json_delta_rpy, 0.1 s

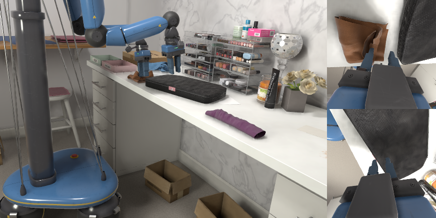R 439 -323 862, 17 0 -99, 99 1 17, 25. L 414 -69 791, 0 -22 -97, 0 -97 22, 44. Base. Camera -310 -1421 1126, 51 80 -32, 85 -52 6

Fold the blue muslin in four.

{"left": {"position": {"x": -0.3, "y": -0.3, "z": 4.8}, "rotation": {"roll": 0.6, "pitch": 0.0, "yaw": 0.0}}}
